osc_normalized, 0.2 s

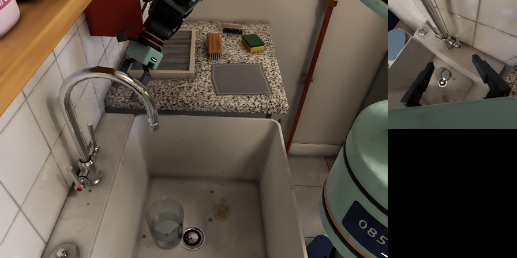R 325 -635 513, 70 5 -71, -3 -100 -9, 80. Camera 621 -24 993, -48 -55 -69, -75 66 0

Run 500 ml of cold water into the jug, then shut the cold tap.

done
